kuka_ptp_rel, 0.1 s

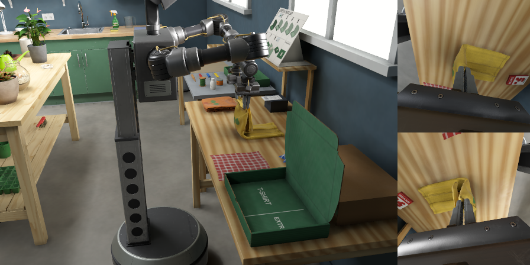R joints 102 15 -108 107 -65 7 92, 481 -64 1007, 0 14 -99, -100 0 0, 6. L joints 102 18 -107 109 -66 6 91, 480 88 1005, 0 -14 -99, 100 1 0, 4. Torso joints 799. Base. Camera -3 -1778 1658, 13 90 -41, 99 -15 -2

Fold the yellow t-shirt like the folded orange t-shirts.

R: PTP_REL {A1 -0.38, A2 -0.20, A3 -0.32, A4 -1.43, A5 0.18, A6 0.13, A7 -1.19}
R: GRIP(7.1)
L: PTP_REL {A1 -0.44, A2 -0.18, A3 -0.28, A4 -1.21, A5 0.18, A6 -0.04, A7 -1.03}
L: GRIP(0.5)
